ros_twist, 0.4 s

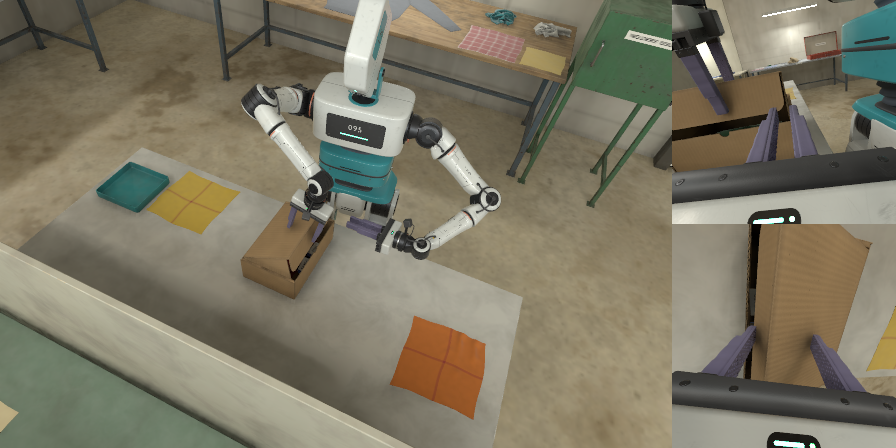R 429 -80 166, -3 -22 -98, -14 -97 22, 85. L 320 65 152, -16 -99 -5, -99 16 -3, 18. Base. Camera 1344 238 1327, -64 -14 -75, -30 95 7

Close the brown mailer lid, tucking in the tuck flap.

right_twist: {linear: {x: 0.002, y: 0.004, z: -0.014}, angular: {x: -0.09, y: 0.03, z: 0.00}}
right_gripper: {position: 0.085}
left_twist: {linear: {x: 0.000, y: 0.000, z: 0.000}, angular: {x: 0.00, y: 0.00, z: 0.00}}
left_gripper: {position: 0.018}
cmd_vel: {linear: {x: 0.000, y: 0.000}, angular: {z: 0.000}}
